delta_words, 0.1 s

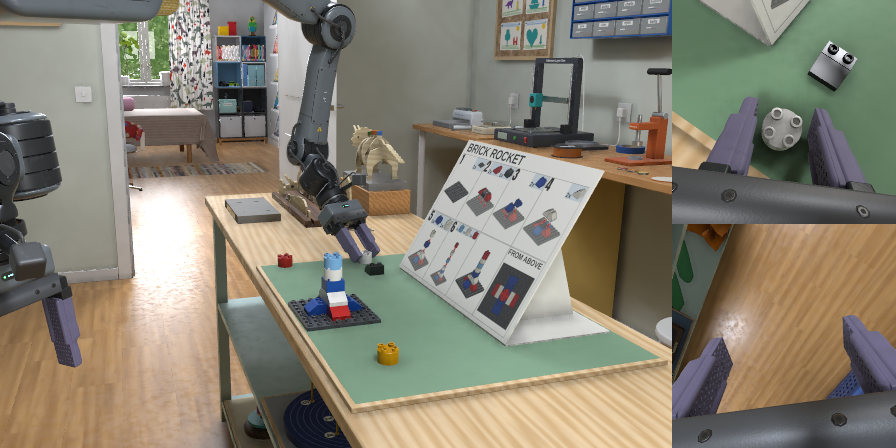R -305 302 614, 12 99 2, -54 8 -84, 94. L 63 403 1416, 49 70 -53, -73 0 -68, 44. Base. Camera 1235, 0 23 97, 100 0 0

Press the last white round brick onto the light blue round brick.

R right 0 L right 0 tipaway 0 close 40 B500500500
